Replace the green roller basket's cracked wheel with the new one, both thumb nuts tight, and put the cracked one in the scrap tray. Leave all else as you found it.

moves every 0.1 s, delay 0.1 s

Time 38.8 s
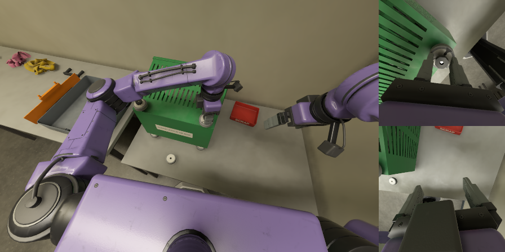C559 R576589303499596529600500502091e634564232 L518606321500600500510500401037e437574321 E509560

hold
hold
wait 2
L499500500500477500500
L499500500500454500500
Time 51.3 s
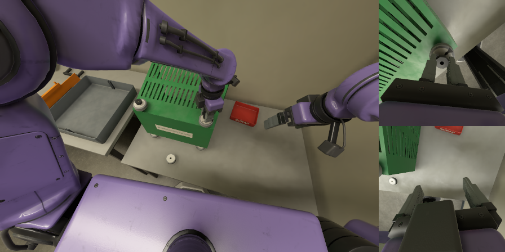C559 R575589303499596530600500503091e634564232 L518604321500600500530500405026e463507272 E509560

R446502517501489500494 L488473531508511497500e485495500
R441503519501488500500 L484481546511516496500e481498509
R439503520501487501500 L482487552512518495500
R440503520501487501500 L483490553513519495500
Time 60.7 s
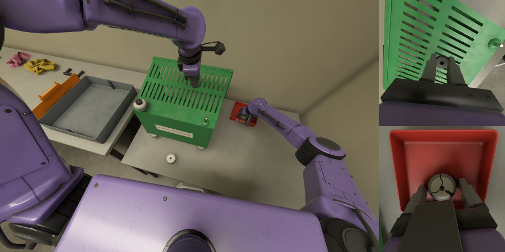C559 R596684376508594534597500478076e603598281 L508589353516596525492526404026e449506279 E509560

hold
R501500499
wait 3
R500485500
R499469499
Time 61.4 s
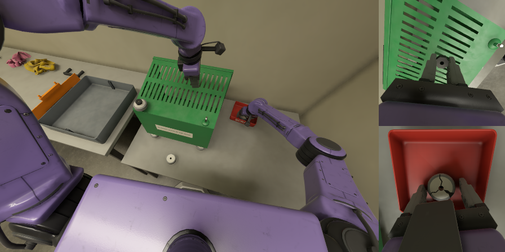C559 R596684375508594534597500478076e603598281 L508589353516596525492526404026e449506279 E509560

R495453492500499500500
R489452480499497500500e530478482
R479463465498493500500e532482475
R472478453497490500500e530488471
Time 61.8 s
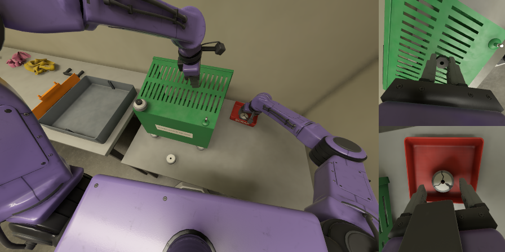C559 R594671373507594534598500479076e611591277 L508590353516596524492526404026e449506279 E509560

R467491445497488500500e526491471
R465495442497488500500e522493472
R465497440496488500500e519495473
R464497440496488500500
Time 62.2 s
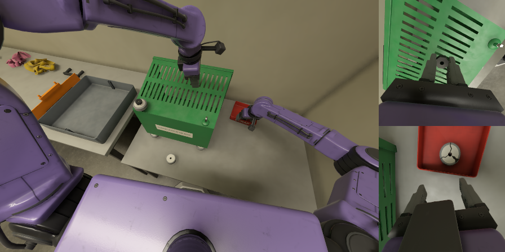C559 R584665356504595532600499492076e621588267 L508589353516596524492526404026e449506279 E509560

R465498441496488500500
R464497441497488500500
R465497441497488500500e509498482
R465497441496488500500e507501484
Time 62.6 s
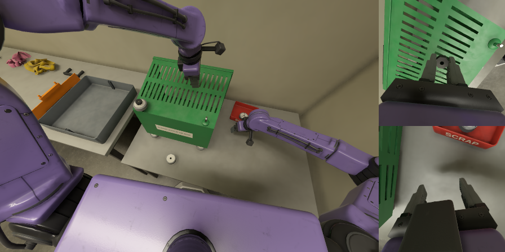C559 R572663335500596529600499506076e626586259 L508589353516596525492526404026e449506279 E509560

R465497441496488500500
R464497442496488500500
R462497443497488500500
R459498446497487500500e497508503
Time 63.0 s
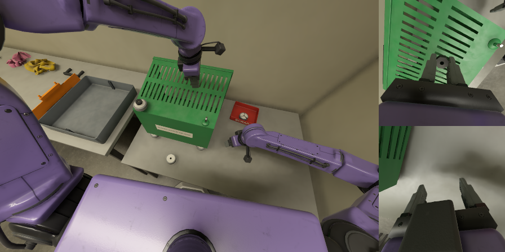C559 R559662314496597525598499520076e628586254 L508590353516596525492526404026e449506279 E509560

R454498450498486500500
R449499457498486501503
R443500466499485501500
R439502475499485501500e467523543
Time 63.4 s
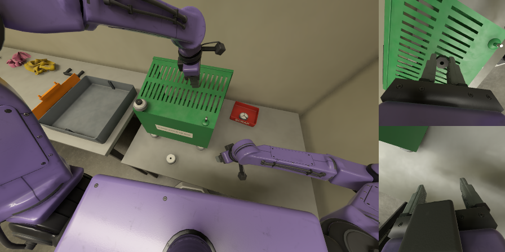C559 R544661297492597522593499536079e626589258 L508589353516596525492526404026e449506279 E509560

R435503486501485501500e457525547
R434504495501486502504e451524545
R433504505502487502500e447520543
R434505512502487502500e446517537
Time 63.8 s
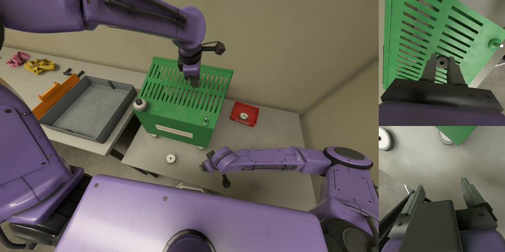C559 R521662290487597520585500552083e612597274 L508589353516596525492526404026e449506279 E509560

R434505516503487503500e445515531
R435505519503488503504e446512525
R435505519503488503500e446511520
R437506520503488503500e447510515
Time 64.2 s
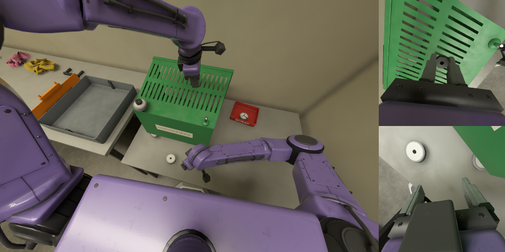C559 R498664295481596521576501565087e592603286 L508589353516596525492526404026e449506279 E509560

R441513518503489503500e451511509
R450520517503491503500e457513503
R466525512502494502500e470513498
R482525508e484512495
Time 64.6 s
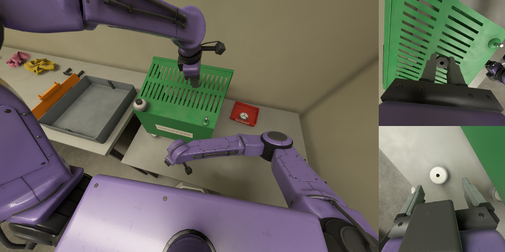C559 R477668301476595521567500575087e574606290 L508589353516596525492526404026e449506279 E509560

R495518504
hold
hold
hold
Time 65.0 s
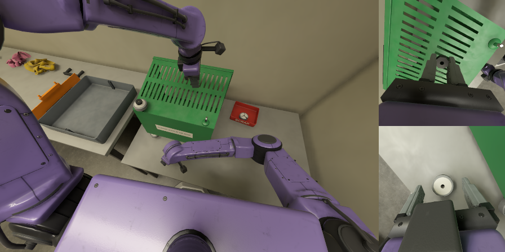C559 R472675303475595521564500576087e569610289 L508589353516596525492526404026e449506279 E509560

R500500500
R500502499500500500497
R501511497500500500497
R502521496500500500494
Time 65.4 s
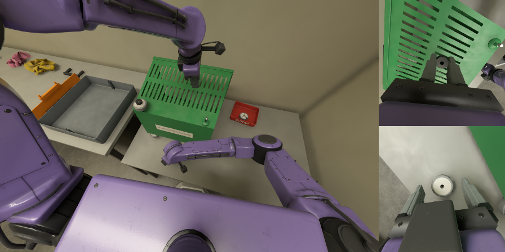C559 R472675303475594521565500576084e569610289 L508589353516596525492526404026e449506279 E509560

R502526497
R501524498e499511493
R501516499
hold
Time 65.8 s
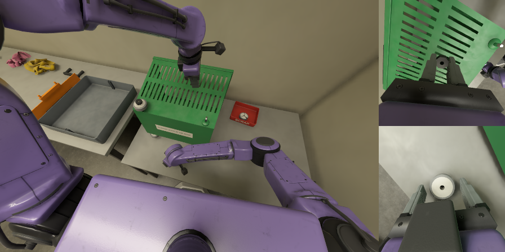C559 R473683302475594521565500576078e569612287 L508589353516596525492526404026e449506279 E509560

hold
R500500500
R500500500500500500460
R499500500500500500460
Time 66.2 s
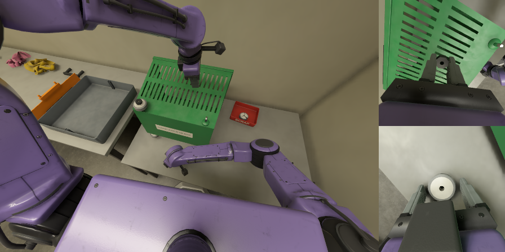C559 R473684302475594521565500576078e569613286 L508589353516596525492526404026e449506279 E509560

R500500500500500500460
R500500500500500500490
R500500500500500500490
R500500500500500500490
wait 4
R500484500
R501468500e505488507
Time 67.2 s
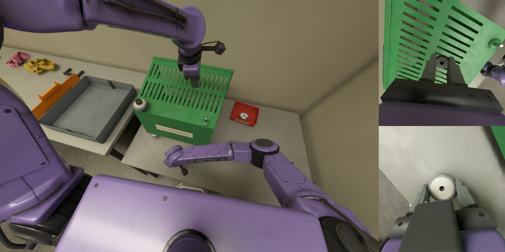C559 R473684302475594521565500576059e569613286 L508589353516596525492526404026e449506279 E509560

R502449500500501500500e508481511
R506441499500502500500e510478512
R511436498500504500500e512473514
R515435497500505499500e514471513
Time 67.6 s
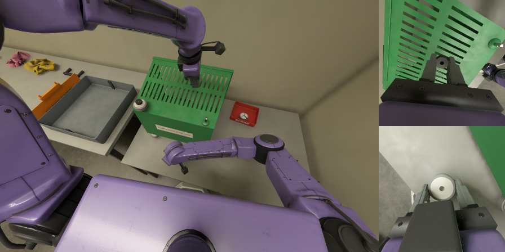C559 R474670302475594521565500576059e571608290 L508589353516596525492526404026e449506279 E509560

R518436497500506499500e514466513
R520436497499507499500e514466511
R522437497499508499500e515461511
R522437496499508499500e513460509
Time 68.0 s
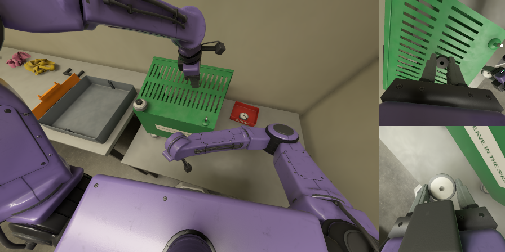C559 R480647300476594523570500571059e577597294 L508589353516596525492526404026e449506279 E509560

R522437496500507499500e514454508
R522436496500507499500e514453505
R522436496499508499500e516450503
R522436496499508499500e515450499 Le499500501
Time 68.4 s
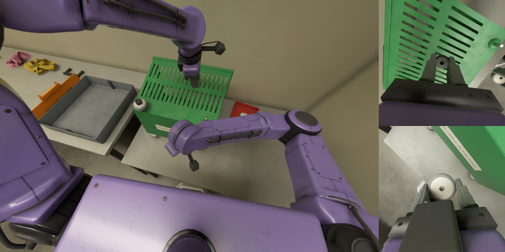C559 R487625299479595525576500565059e582582297 L508589353516596525492526404026e449506279 E509560

R523438498499508499500e516450495
R525438503500508500500e519452490
R531448513500509500500e526465486
R536457526500509500500e530476483
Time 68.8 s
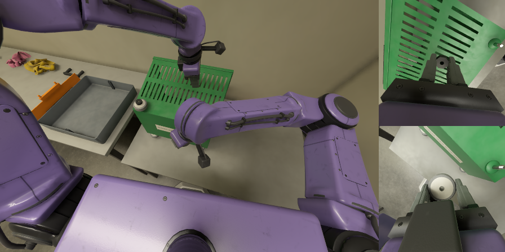C559 R496603298482595526582500557059e588565295 L508589353516596525492526404026e449506280 E509560

R540472540500509500500e532493483
R541486548501509500500e531505484
R537501548501508500500e525517488
R532512542501507500500e520521490
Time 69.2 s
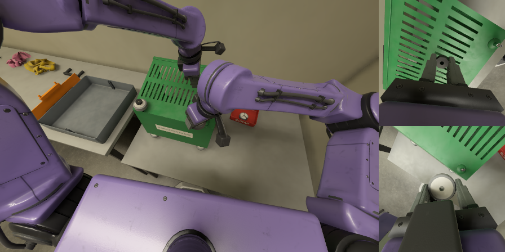C559 R509591310484595528588500548059e599560290 L508589353516596525492526404026e449506280 E509560

R520519528e513522494
R510522514
R502516503
hold
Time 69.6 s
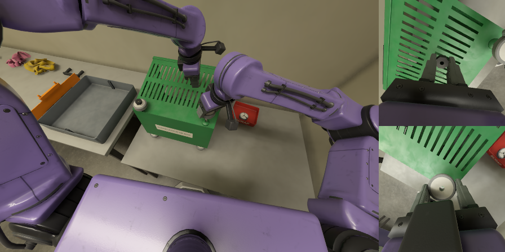C559 R517597321486595529590500543059e604567287 L508589353516596525492526404026e449506279 E509560

R500502499
hold
R500500500
R500500500
R499505498
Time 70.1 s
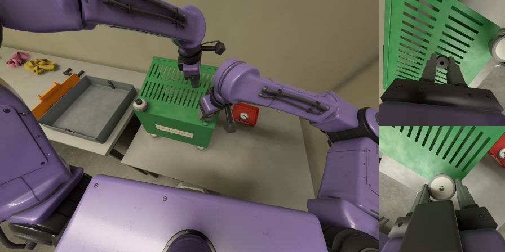C559 R518599321486595529590500543059e604569286 L508589353516596525492526404026e449506279 E509560

R499510497
R500514497
R500514499
R500514500e502513499
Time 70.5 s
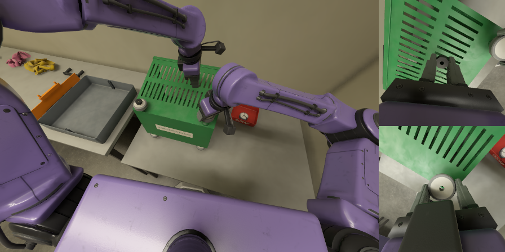C559 R517602321486595530590500543059e605570286 L508589353516596525492526404026e449506279 E509560

R500513500
R500508499
R500504499
hold
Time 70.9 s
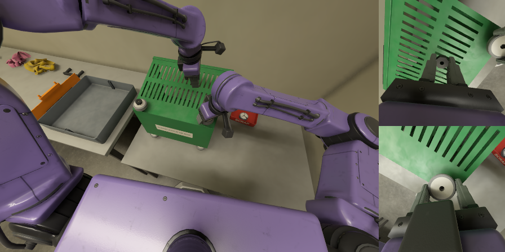C559 R517606321486595530591500543059e605574286 L508589353516596525492526404026e449506279 E509560

hold
hold
R499504499
R500508499
R500511499
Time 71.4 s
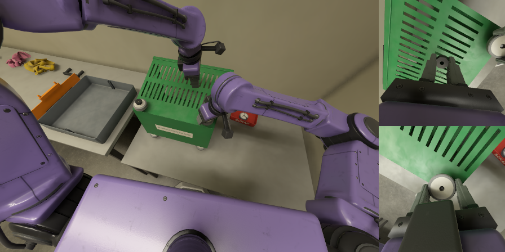C559 R517607321486594530591500542059e605574286 L508589353516596525492526404026e449506279 E509560

R500510499
R499507499
hold
hold
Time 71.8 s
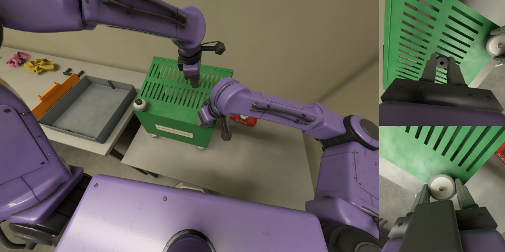C559 R517611321486594530590500543059e605576286 L508589353516596525492526404026e449506279 E509560

R500500499500500500519
hold
hold
hold
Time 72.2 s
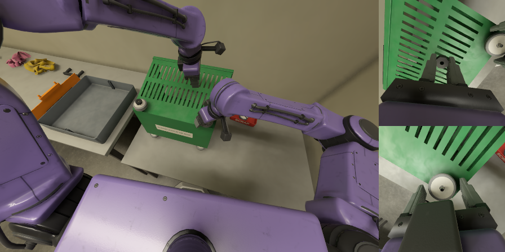C559 R517611321486594530590500543078e605576286 L508589353516596525492526404026e449506279 E509560

hold
hold
R500487500
R501473499e498484502
R508460500500502500500e503477499 Le500500501
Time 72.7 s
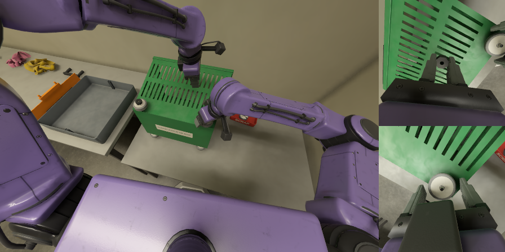C559 R518609321486594530591500543078e605576286 L508589353516596525492526404026e449506279 E509560

R517459501500503500503e509478493
R534469504500507500500e522483482
R549481507500509500504e530492473 L501500498500499500500
R559491508499511500500e536498465 L505501486497495501500
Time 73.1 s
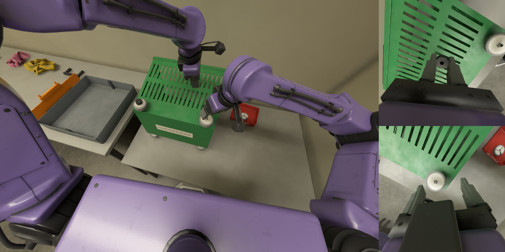C559 R525596321488594530593500538083e609568283 L508589353516596525492526404026e449506280 E509560

R562493509499511500500e534501463 L510502472493490503500
R562494508499512500500e530502463 L514504459490486504500
R562494508500512499504e527503463 L515504453488484505500
R561494508500512499500e523502464 L515505450488483505500
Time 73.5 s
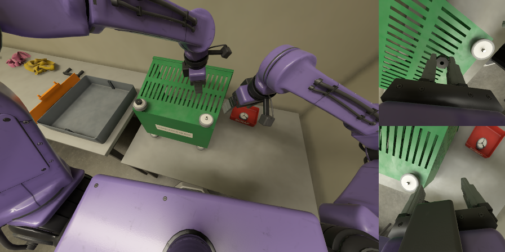C559 R547593324491595531597501525087e620568271 L511590343510598518504518402026e453505276 E509560

R560495509500512499500 L515506449487483505500
R559494509499512500500 L515511453488483504500
R556494508499511499503 L514517458489485503500
R547495507500509499500 L509523472492490502500
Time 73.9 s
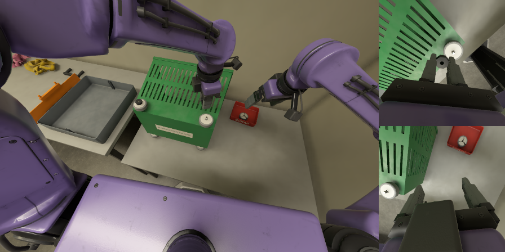C559 R568592328496595532599501510090e628569258 L516593326502600505523505403026e460504269 E509560

R535497505500507499500e506502485 L504523485496495501500
R519498504 L501517496
R508499502
hold
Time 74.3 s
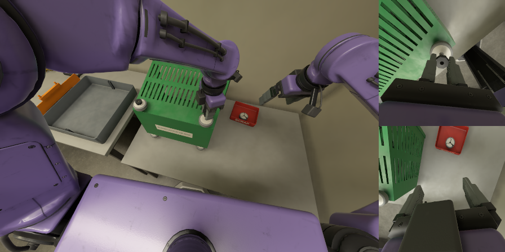C559 R580590329499595532600500503090e630569251 L518600320500600500530500405026e464506269 E509560

hold
hold
L500504500
L500508501
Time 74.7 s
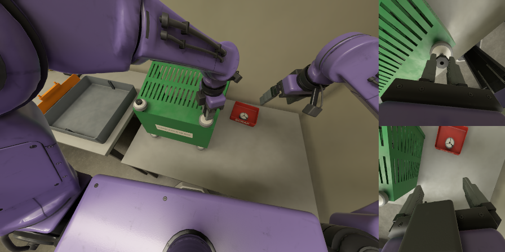C559 R580590329499595532600500503090e630569251 L518601320500600500530500405026e465506269 E509560

L499511500
L499510500
hold
L500503500
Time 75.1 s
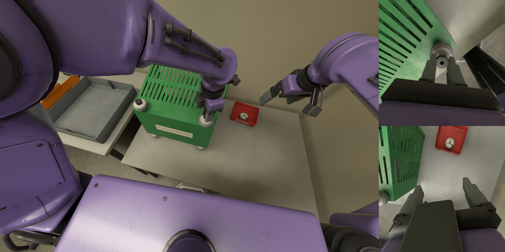C559 R580590329499595532600500503090e630569251 L518604321500600501530500405026e465506270 E509560

hold
hold
L500501500
L500497499
